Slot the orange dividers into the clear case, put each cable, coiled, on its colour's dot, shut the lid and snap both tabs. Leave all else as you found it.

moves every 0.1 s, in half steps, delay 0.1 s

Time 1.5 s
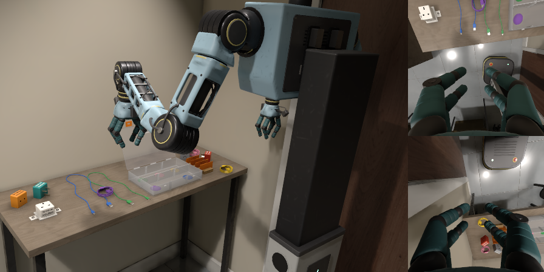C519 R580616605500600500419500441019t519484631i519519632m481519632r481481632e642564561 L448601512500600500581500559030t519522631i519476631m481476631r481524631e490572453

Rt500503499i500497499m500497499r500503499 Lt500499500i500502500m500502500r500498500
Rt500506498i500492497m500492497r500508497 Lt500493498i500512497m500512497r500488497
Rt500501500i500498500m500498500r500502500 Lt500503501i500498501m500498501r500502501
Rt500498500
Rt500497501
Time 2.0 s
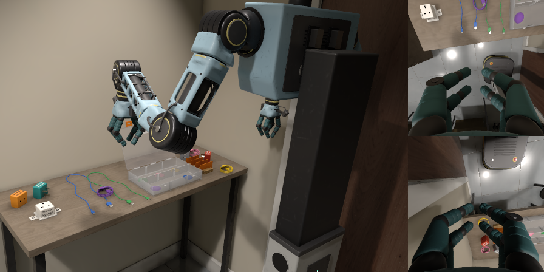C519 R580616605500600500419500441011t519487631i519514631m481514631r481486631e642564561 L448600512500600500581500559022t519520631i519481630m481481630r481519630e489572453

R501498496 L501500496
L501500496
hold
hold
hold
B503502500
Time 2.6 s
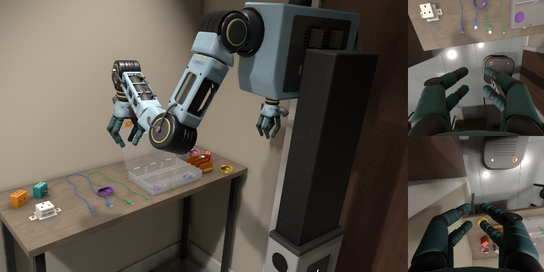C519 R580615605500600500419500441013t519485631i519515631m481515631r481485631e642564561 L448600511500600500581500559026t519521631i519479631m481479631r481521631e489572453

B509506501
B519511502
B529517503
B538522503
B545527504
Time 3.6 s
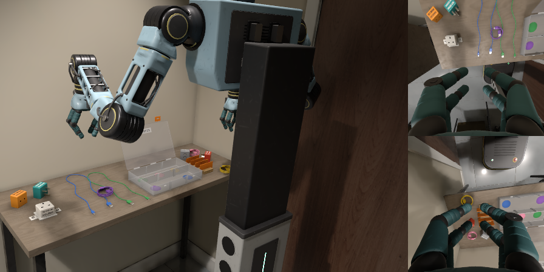C519 R538616621500600500421500439013t519485631i519515631m481515631r481485631e605564577 L408600525500600500579500561026t519521631i519479631m481479631r481521631e454572466

B557534505
B553532505
B547528505
B540524504
B533519503
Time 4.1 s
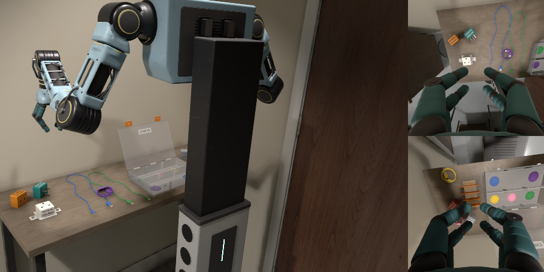C519 R505615633500600500422500437013t519485631i519515631m481515631r481485631e573564590 L377601534500600500578500563026t519521631i519479631m481479631r481521631e424572476

B524514502
B514508501
hold
hold
hold
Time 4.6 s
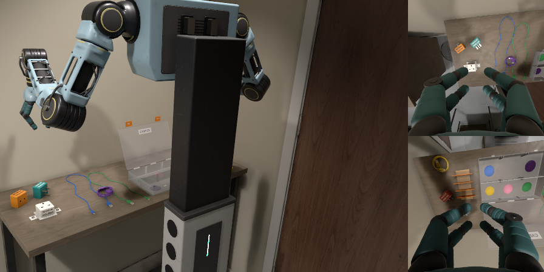C519 R496615636500600500422500437013t519485631i519515631m481515631r481485631e561564595 L368600537500600500578500563026t519521631i519479631m481479631r481521631e413572480

hold
hold
R496500501
hold
hold
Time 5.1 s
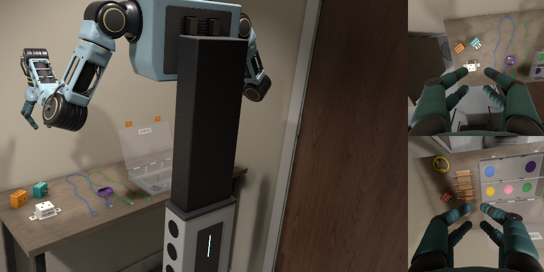C519 R496616636500600500422500437013t519485631i519515631m481515631r481485631e561564595 L368600537500600500578500563026t519521631i519479631m481479631r481521631e413572480

hold
hold
hold
hold
hold
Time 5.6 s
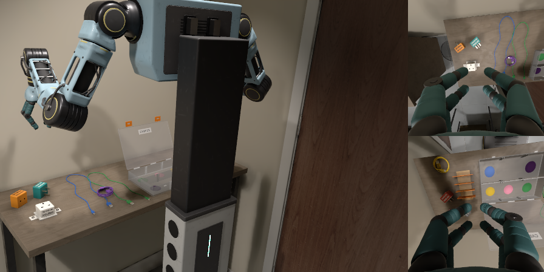C519 R496615636500600500422500437013t519485631i519515631m481515631r481485631e561564595 L369600537500600500578500563026t519521631i519479631m481479631r481521631e413572480

E487497
E465492
E445488
E442487
E458491
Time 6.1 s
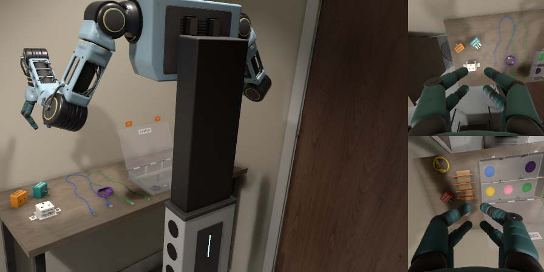C519 R496615636500600500422500437013t519485631i519515631m481515631r481485631e561564595 L369600537500600500578500563026t519521631i519479631m481479631r481521631e413572480

hold
hold
hold
hold
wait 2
R501500498 L501500498
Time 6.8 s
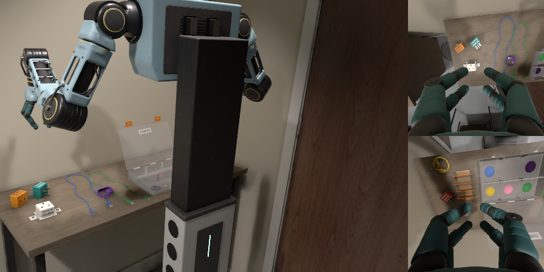C519 R496615636500600500422500437013t519485631i519515631m481515631r481485631e561564595 L369600537500600500578500563026t519521631i519479631m481479631r481521631e413572480

R501508498e500508500 L501508498e500508500
R501520498e500522500 L501520498e500522500
R501538498e500538500 L501538498e500538500
R501552498e500550500 L501552498e500548500
R501562498e498554499 L501564498e503554499
R501560498e498554499 L501560498e503554499
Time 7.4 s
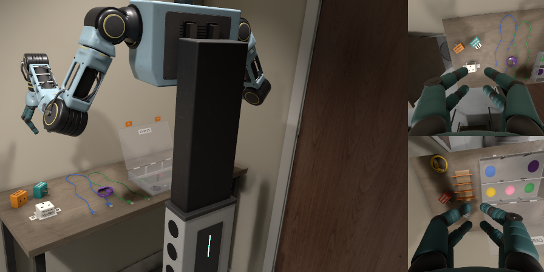C519 R496622636500600500422500437013t519485631i519515631m481515631r481485631e561571595 L369607537500600500578500563026t519521631i519479631m481479631r481521631e413579480

R501556498e498554499 L501556498e503554499
R501552498e500552500 L502552497e500552500
R501552498e500552500 L502552497e500552500
R501550498e500552500 L501550498e500552500
R501550498e500552500 L501550498e499552502
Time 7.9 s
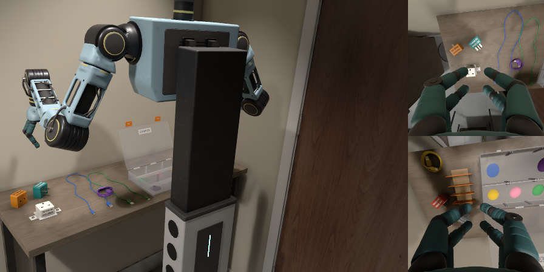C519 R496633636500600500422500437013t519485631i519515631m481515631r481485631e561580595 L369618537500600500578500563026t519521631i519479631m481479631r481521631e413588480

R501550498e500552500 L501550498e499552502
R501550498e500552500 L501550498e499552502
R501550498e500552500 L501550498e499552502
R501546498e499552502 L501546498e497552501
R501538498e501552503 L501538498e493552503
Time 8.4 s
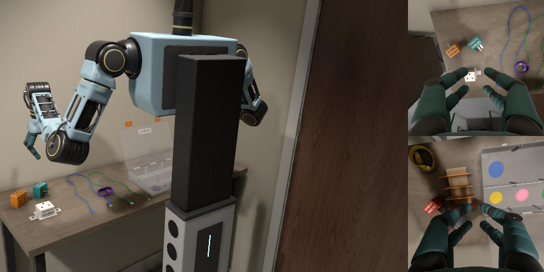C519 R496644636500600500422500437013t519485631i519515631m481515631r481485631e561591595 L369629537500600500578500563026t519521631i519479631m481479631r481521631e413599480

R503524499e501536503 L501524498e493536503
hold
hold
hold
R507504497500510500500
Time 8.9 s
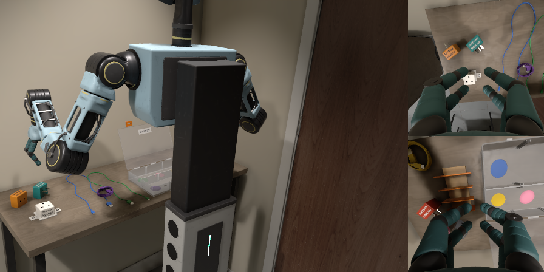C519 R496649636500600500422500437013t519485631i519515631m481515631r481485631e561598595 L369634537500600500578500563026t519521631i519479631m481479631r481521631e413605480

R512506496500522500500
R520508494500536500500
R524510492500546500500
R529512493500554500500
R530514494500556500500
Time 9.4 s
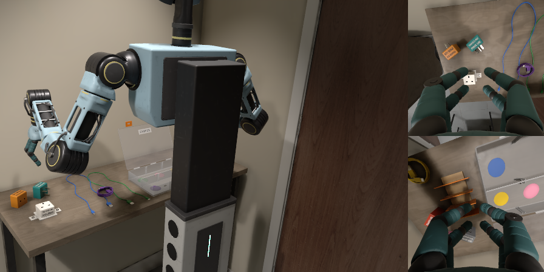C519 R499651635500600500411500455013t519485631i519515631m481515631r481485631e562599592 L369634537500600500578500563026t519521631i519479631m481479631r481521631e413605480

R530514494500556500500
R530514494501556498500
R530514494501556498500
R532514492501556498500e495514456
R532514492500556500500
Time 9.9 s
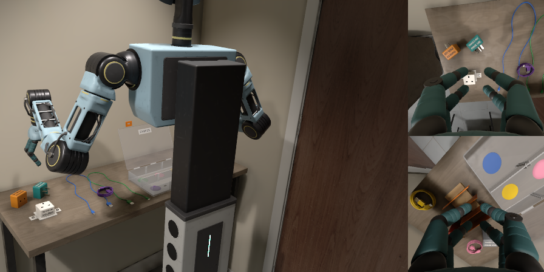C519 R506654634500600500400500498013t519485631i519515631m481515631r481485631e563601583 L369634537500600500578500563026t519521631i519479631m481479631r481521631e413605480

R530514491500556500500
R529514493500556500500
R530514494501556498500
R530514494501556498500
R532514492501556498500
